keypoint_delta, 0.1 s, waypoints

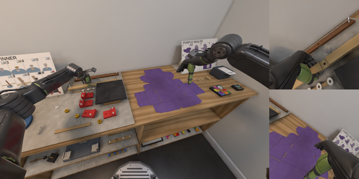R 287 305 434, 0 100 0, -16 0 99, 96, tips 15 -12 123, 21 106 124, 4 106 125, -13 107 122, -28 104 102. L -371 479 566, 0 100 0, 30 0 -95, 25, tips 16 -25 124, 21 -65 126, 3 -65 125, -12 -64 122, -27 -60 109. Base. Head 0 44. Camera 512, 0 69 72, 100 0 0

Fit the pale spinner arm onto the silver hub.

R499500499501500501501498501t500500500i500500500m500500500r500500500l500500500 L500477499495501514504501487t502475492i499514496m500505498r500503499l500500500 B500500500 E501500
